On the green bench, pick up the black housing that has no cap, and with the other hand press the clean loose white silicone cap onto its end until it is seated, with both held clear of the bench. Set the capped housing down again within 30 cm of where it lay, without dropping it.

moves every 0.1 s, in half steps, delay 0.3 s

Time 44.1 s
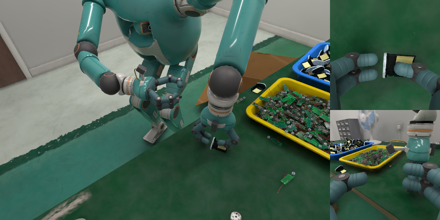C543 R509604383597501475475501403046t500468630i512531630m488531631e413608461 L532635356497600506591505458021t500521630i512483631m488483630e556534411

L500460500
L500476500
hold
L500498500
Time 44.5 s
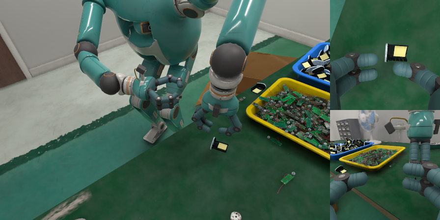C543 R509604383597501475475501403046t500468630i512531630m488531631e413608461 L532620356497600506591505458020t500519630i512483631m488483630e559530415

hold
hold
hold
hold
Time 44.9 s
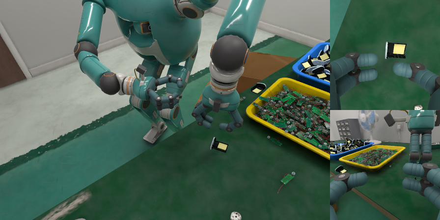C543 R509604383597501475475501403046t500468630i512531630m488531631e413608462 L532617356497600506591505459020t500519630i512483631m488483630e559529416

hold
hold
hold
hold
